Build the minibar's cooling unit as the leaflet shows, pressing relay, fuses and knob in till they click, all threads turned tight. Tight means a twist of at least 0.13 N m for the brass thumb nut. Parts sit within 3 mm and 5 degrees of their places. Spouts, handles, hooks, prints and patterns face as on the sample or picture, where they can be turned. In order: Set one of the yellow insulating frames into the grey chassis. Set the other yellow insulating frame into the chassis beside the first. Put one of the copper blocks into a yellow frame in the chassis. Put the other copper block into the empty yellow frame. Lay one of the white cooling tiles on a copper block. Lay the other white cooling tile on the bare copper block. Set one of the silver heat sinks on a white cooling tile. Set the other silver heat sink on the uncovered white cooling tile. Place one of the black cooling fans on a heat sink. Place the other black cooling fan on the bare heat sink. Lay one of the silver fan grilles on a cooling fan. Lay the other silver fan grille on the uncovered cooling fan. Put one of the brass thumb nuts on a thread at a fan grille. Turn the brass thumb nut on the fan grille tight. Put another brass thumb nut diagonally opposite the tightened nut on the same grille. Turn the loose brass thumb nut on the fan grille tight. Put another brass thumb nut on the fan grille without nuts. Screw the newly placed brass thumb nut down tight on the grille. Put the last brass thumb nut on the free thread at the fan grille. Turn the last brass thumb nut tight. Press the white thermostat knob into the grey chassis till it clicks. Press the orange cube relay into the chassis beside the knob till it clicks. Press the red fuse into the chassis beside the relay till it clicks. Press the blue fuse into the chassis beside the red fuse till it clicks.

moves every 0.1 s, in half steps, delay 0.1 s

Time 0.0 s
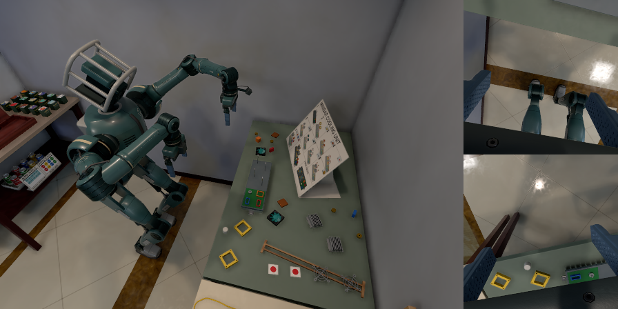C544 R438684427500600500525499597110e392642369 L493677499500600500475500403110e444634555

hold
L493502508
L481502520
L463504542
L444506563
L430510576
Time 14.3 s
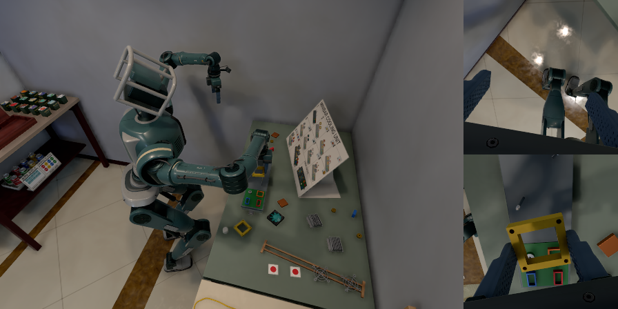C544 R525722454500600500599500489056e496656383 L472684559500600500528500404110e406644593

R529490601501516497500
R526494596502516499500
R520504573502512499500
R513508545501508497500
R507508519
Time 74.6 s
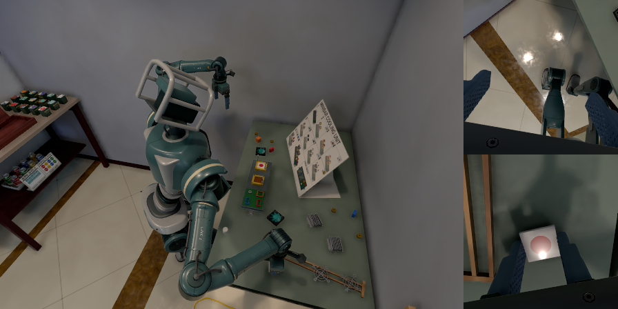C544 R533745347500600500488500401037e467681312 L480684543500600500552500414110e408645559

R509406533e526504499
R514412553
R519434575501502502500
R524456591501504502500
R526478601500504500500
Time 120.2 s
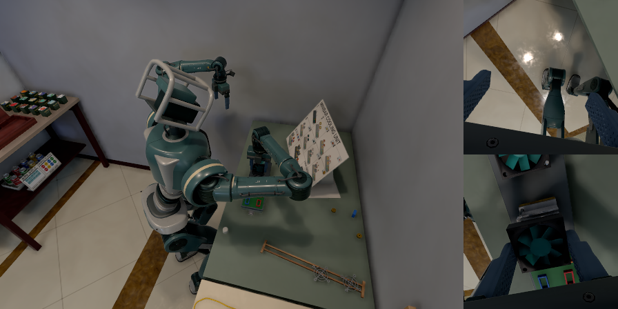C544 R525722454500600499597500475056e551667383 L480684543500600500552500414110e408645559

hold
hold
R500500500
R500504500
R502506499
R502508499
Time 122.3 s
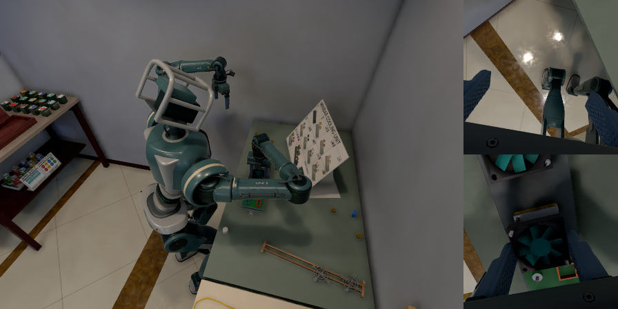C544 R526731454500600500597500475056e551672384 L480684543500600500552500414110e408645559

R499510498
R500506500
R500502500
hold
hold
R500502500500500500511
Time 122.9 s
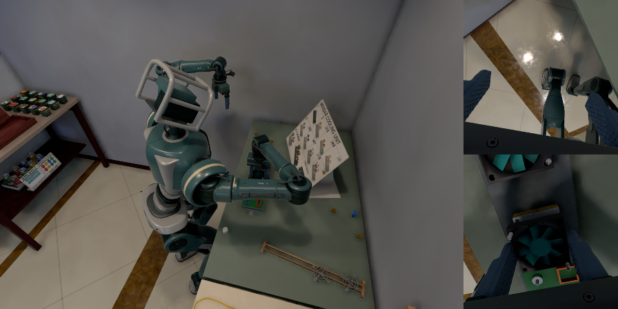C544 R526733454500600500597500475056e551673384 L480684543500600500552500414110e408645559

hold
hold
hold
R500490500
R500474500
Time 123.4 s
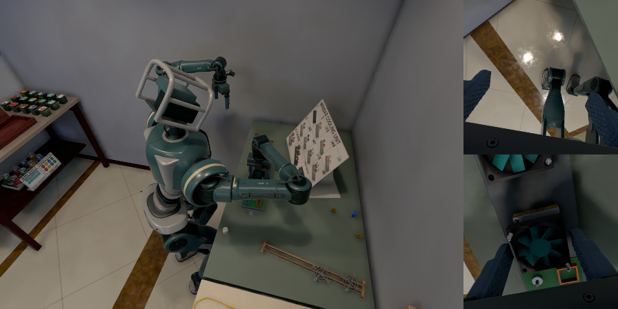C544 R526733454500600500597500475067e551673384 L480684543500600500552500414110e408645559

R504456494500504500500e499472485
R512440483500512500500e497466475
R522446467500522500500e493474459
R529466455500530500500e491484440
R534488446500536500500
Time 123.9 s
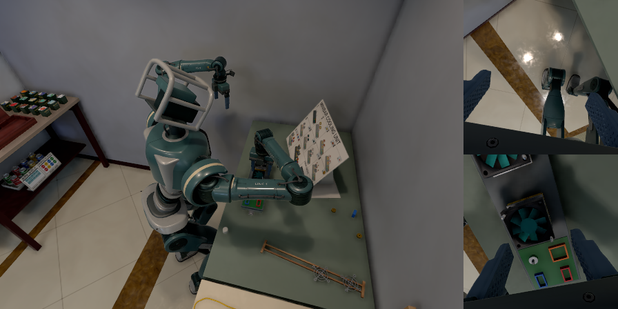C544 R529721449500600500593500464067e550667379 L480684543500600500552500414110e408644559

R536496445500538500500
R537500444498538501500
R537502442498538501500
R535504443500538500500
R536504445500538500500
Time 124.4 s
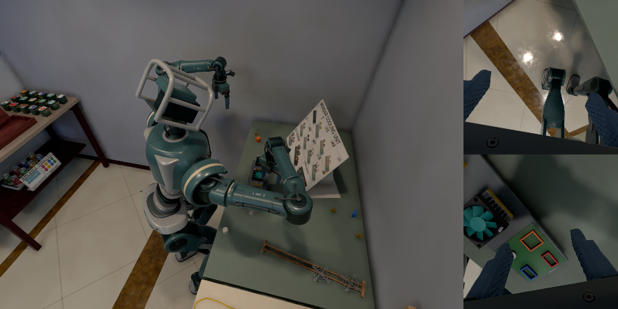C544 R538720434500600500576500435067e546667361 L480684543500600500552500414110e408644559

R536504445500538500500
R537504444499538498500
R537504442497538499500
R536502445498538501500
R536502445500538500500
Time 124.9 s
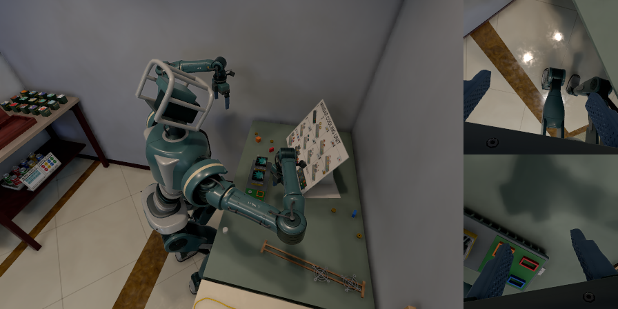C544 R548721419500600500548500412067e538670346 L480684543500600500552500414110e408644559

R537502444499538498500
R536504445499536498500
R536504445500536500500
R537504442500538500500
R537504442500538500500
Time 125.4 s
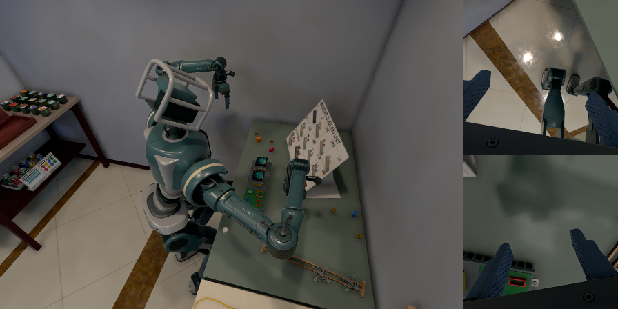C544 R557722404500600500516501401067e530671336 L480684543500600500552500414110e408644559

R536504445497538499500
R536502445497538499500
R536502445500538500500
R536504445500538500500
R535504443499538498500
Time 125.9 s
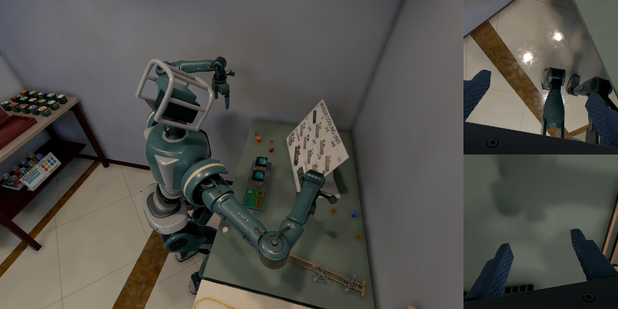C544 R567723389499600500480500402067e524673330 L480684543500600500552500414110e408644559

R535504443499536498500
R537502444500536500500
R537502444500538500500
R536504445497538499500
R536504445497538499500
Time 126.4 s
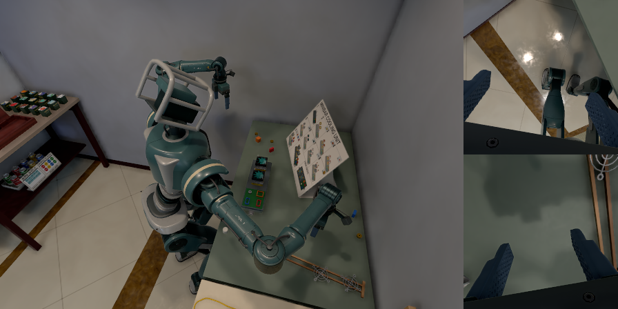C544 R576724374500600501448500415067e520673326 L480684543500600500552500414110e408644559

R536502445499538498500
R535502443500538500500
R535504443500536500500
R536504445499536498500
R536504445499538498500
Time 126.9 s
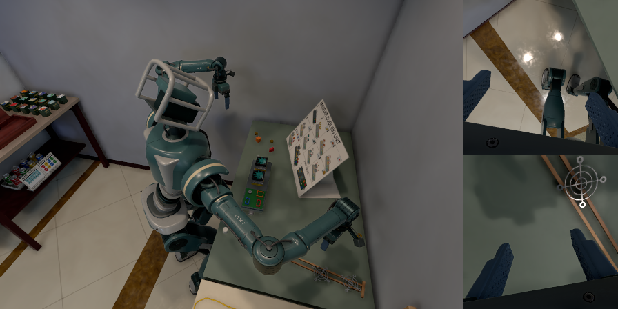C544 R586724360500600500422500437067e519673326 L480684543500600500552500414110e408644559

R537502444497538499500
R537504444498538501500
R536506445499538498500
R535512443499538498500e515494513 Le500500500
R535518443499538498500
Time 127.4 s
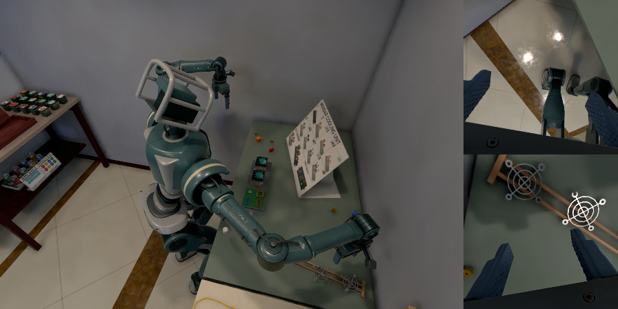C544 R596726345500600500405500468067e522673328 L480684543500600500552500414110e408644559

R535534448499536498500
R529558450498532501500
R522562463497522499500
R513552481499512498500
R504534494
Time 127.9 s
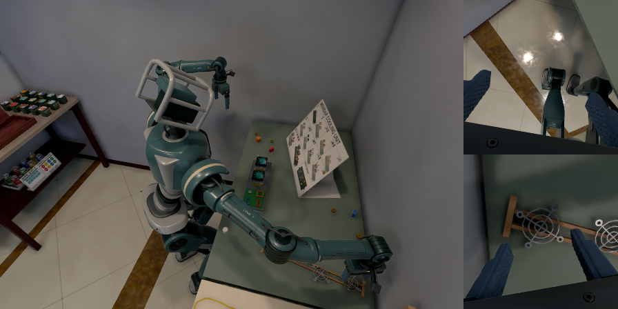C544 R603738333500600500400500495067e529674334 L480684543500600500552500414110e408644559

hold
hold
hold
R500500500
R500504500
R498512501
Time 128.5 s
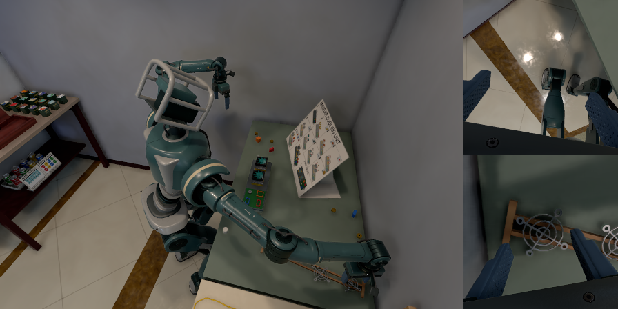C544 R603741333500600500400500496067e529675335 L480684543500600500552500414110e408644559

R496522500500502500500
R494530501
R496528502
R498522501
R500512500
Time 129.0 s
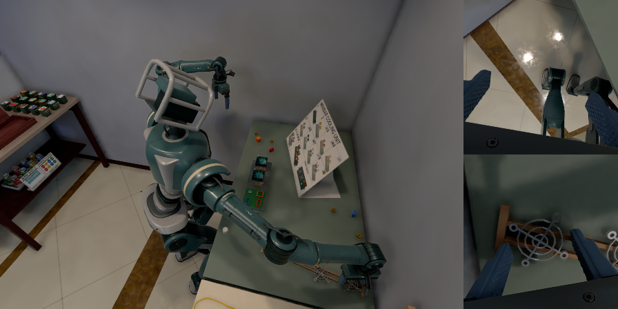C544 R603747333500600500400500497067e529676335 L480684543500600500552500414110e408644559

hold
hold
R500500500500500500460
R500500500500500500460
R500500500500500500460
R500500500500500500460
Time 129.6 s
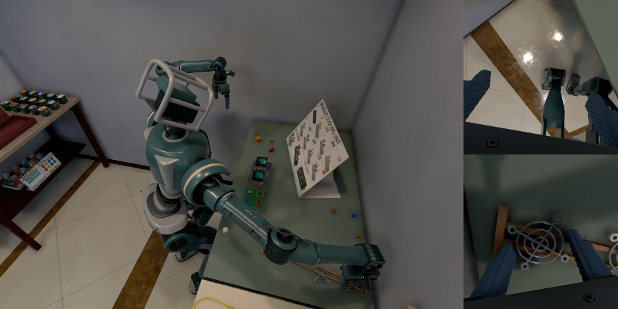C544 R602748333500600500400500497057e529677335 L480684543500600500552500414110e408644559

R500500500500500500490
R500500500500500500490
R500500500500500500490
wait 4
R500484500
R498466505500498500500
R486452531500492500500
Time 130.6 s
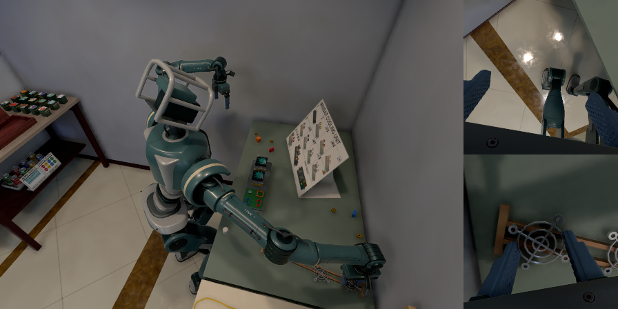C544 R602746333500600500400500497052e529677335 L480684543500600500552500414110e408644559

R473446560500486500500
R461454581501480502500
R456468592501478502500
R454478598501476502500
R454484598501474502500
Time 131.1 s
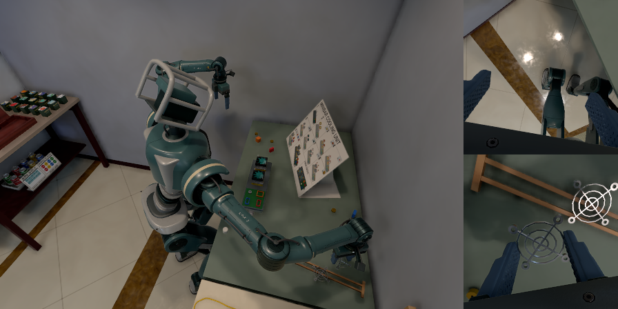C544 R594735351500600499402500481052e523674329 L480684543500600500552500414110e408644559

R452486599503474501500
R450488599503476501500
R452488599501476502500
R454490598501474502500
R454490598501474502500e523492520 Le500500500
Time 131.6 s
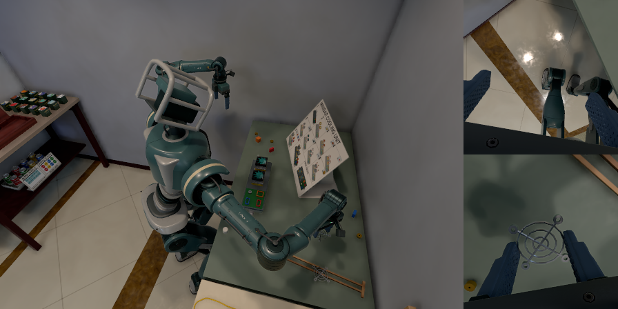C544 R581731377500600499409500459052e523674329 L480684543500600500552500414110e408644559

R452490599501476502500
R452488599502476499500
R451490597501474502500
R454488598501474502500
R454488598501476502500
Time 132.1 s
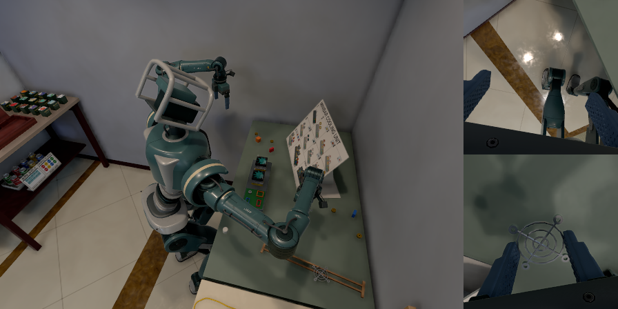C544 R568728403500600499421499439052e531672337 L480684543500600500552500414110e408644559

R452488599502476499500e542486560
R451488597502476499500
R454488598500476500500
R452488599501474502500
R452488599501474502500
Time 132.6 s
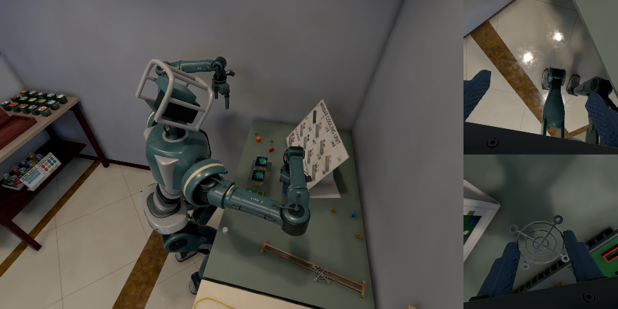C544 R556725429500600499436500423052e543670353 L480684543500600500552500414110e408645559

R453488596500476500500
R453490596500476500500
R454490598502476499500e518484598
R452490599503474501500
R453490596502474499500
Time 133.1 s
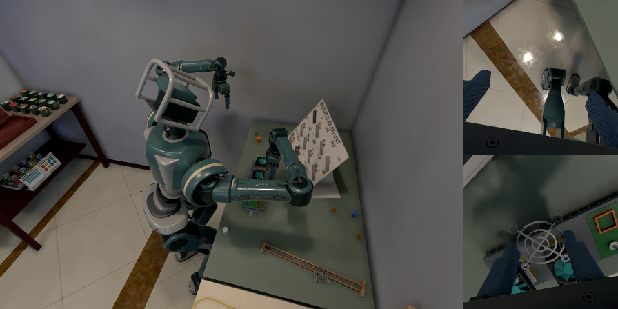C544 R543722455500600500456500410052e550667378 L480684543500600500552500414110e408645559

R455496595500476500500
R457502590500478500500
R466510567502484499500
R481514538502490499500
R493510517
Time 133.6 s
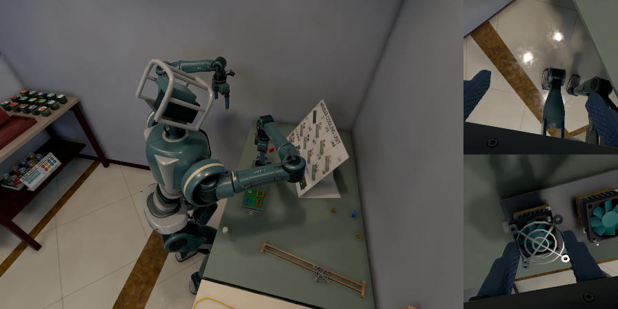C544 R532722477500600499474500404052e550667403 L480684543500600500552500414110e408645559

hold
hold
hold
R500502500
R500504500
R501506502
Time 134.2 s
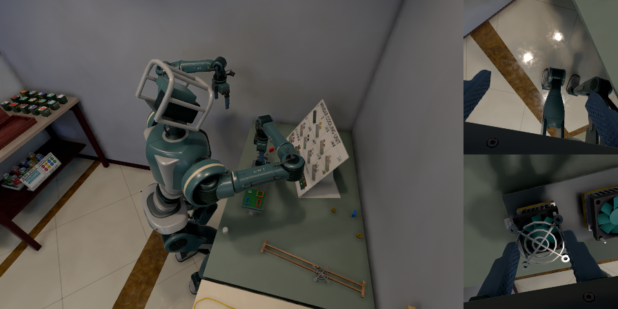C544 R532723478500600500475500403052e549667405 L480684543500600500552500414110e408645559

R501508502
R499510503
R498512501
R500512500
R500510500
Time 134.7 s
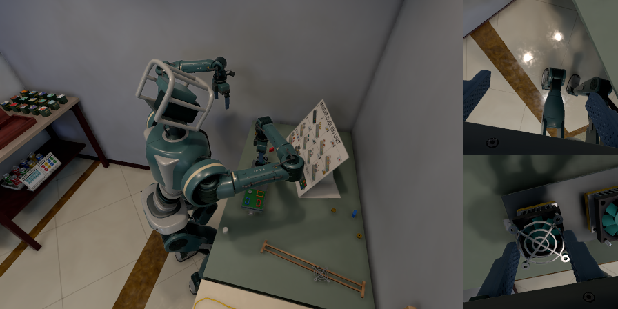C544 R532726478500600500475500403052e549669406 L480684543500600500552500414110e408645559

R500510500
R500510500
R500512500
R500512500
R500510500
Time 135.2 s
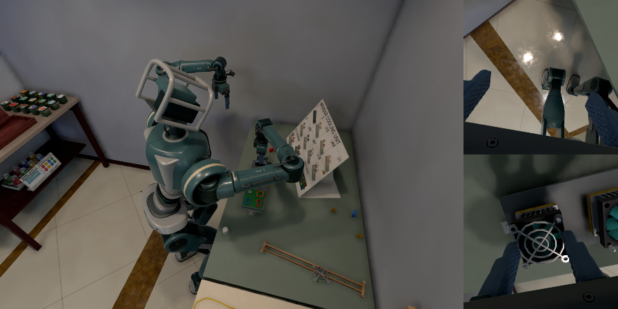C544 R532729478500600500475500403051e549670406 L480684543500600500552500414110e408645559

R500508500
R500500500
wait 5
R500500500500500500511
hold
hold
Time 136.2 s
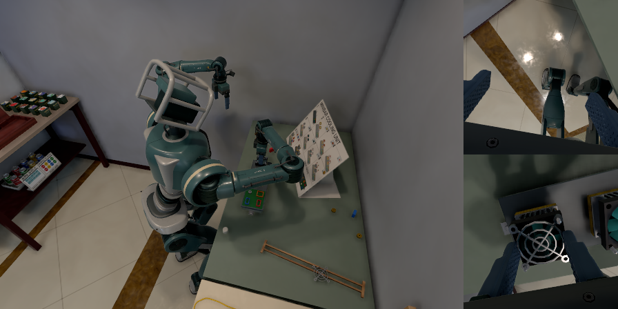C544 R532729478500600500475500403053e549671406 L480684543500600500552500414110e408645559

hold
R500498500
R500486500
R501470497500498500507
R509460473
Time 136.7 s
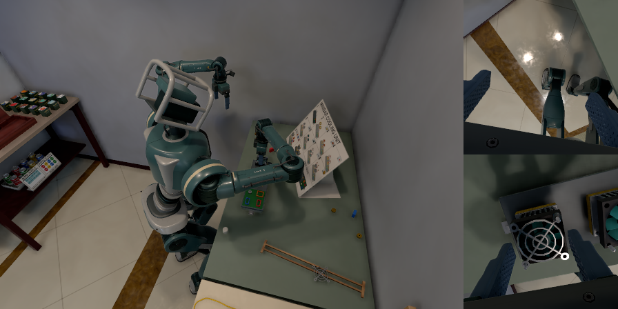C544 R532727478500600500475500403062e549670406 L480684543500600500552500414110e408645559

R521462441
R528476415501498502500
R532490405
R534502399498498501500
R535506397498496501500
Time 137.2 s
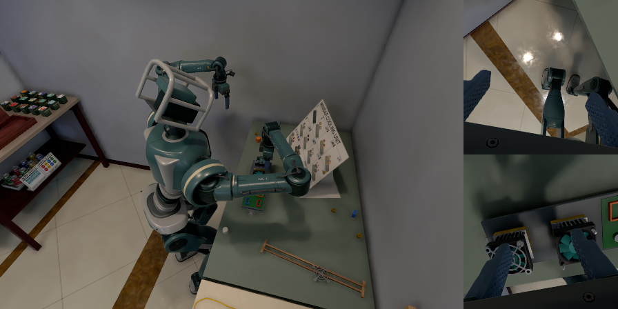C544 R538721460500600501477501403069e551667389 L480684543500600500552500414110e408645559

R535508397
R535510399500498500500
R534510399500498500500
R534510399498496501500
R534508399
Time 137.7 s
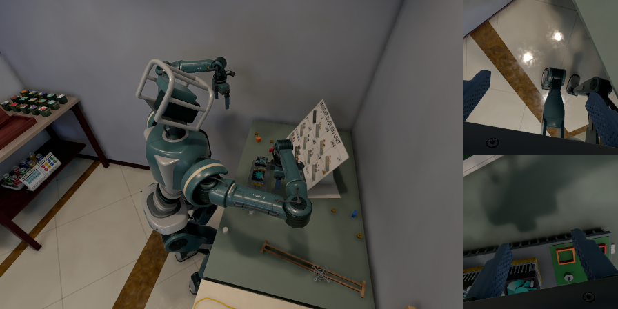C544 R547723433500600501479501402069e546670360 L480684543500600500552500414110e408645559

R534510399500498500500
R535510399500498500500
R535510399500496500500
R534508399
R534510399497498499500
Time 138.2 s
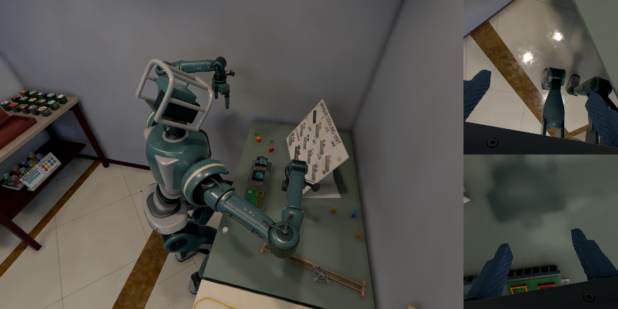C544 R556726406500600501482501402069e532673337 L480684543500600500552500414110e408645559

R535510399497496499500
R535510399
R533510398500498500500
R534510399500498500500
R535510399500496500500
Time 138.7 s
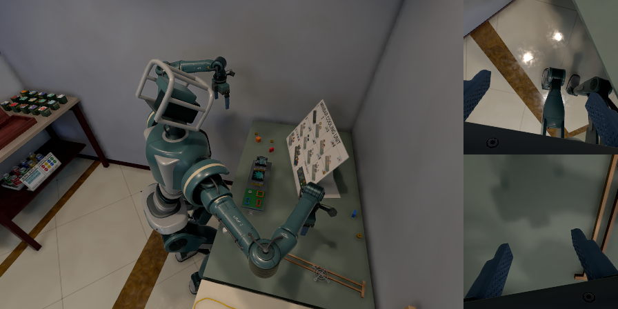C544 R565729379500600500484500401069e516673324 L480684543500600500552500414110e408645559

R534512399e466504481
R534516399499498498500e471508485 Le503504501
R532520400497496499500
R532528405
R527538414498498501500
